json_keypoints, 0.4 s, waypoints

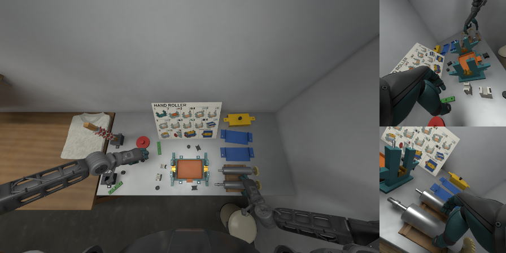R 163 -313 877, 0 1 -100, 100 -2 0, 64, tips 15 7 125, 24 86 125, 6 87 125, -10 40 66. L 300 268 997, 0 -1 -100, -47 88 -1, 35, tips 15 -22 125, 21 -72 126, 4 -71 125, -13 -72 122. Base. Head 0 69. Camera 216 0 1722, 36 0 -93, 0 -100 0
{"right": {"points": [162.9, -313.6, 997.4, 120.9, -312.1, 877.4, 204.7, -313.6, 877.4], "thumb": [14.9, 7.5, 124.5], "index": [23.5, 86.1, 125.4], "middle": [6.0, 86.5, 124.9], "ring": [-10.0, 40.5, 66.5]}, "left": {"points": [299.9, 268.9, 1116.7, 287.4, 292.5, 996.5, 313.4, 244.0, 996.9], "thumb": [15.4, -21.8, 124.6], "index": [21.4, -72.1, 125.5], "middle": [3.9, -71.5, 125.2], "ring": [-13.0, -72.3, 121.8]}, "base": [0.0, 0.0, 0.000], "head": [0.001, 1.201]}

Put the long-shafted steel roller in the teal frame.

{"right": {"points": [162.8, -316.5, 953.2, 120.8, -315.0, 833.2, 204.7, -316.4, 833.2], "thumb": [15.1, 7.0, 124.5], "index": [23.6, 86.3, 125.4], "middle": [6.5, 86.8, 125.3], "ring": [-9.9, 40.5, 65.9]}, "left": {"points": [299.7, 268.5, 1116.7, 287.3, 292.2, 996.5, 313.3, 243.5, 996.9], "thumb": [15.5, -21.6, 124.6], "index": [21.4, -72.3, 125.5], "ring": [-13.0, -72.1, 121.8]}}
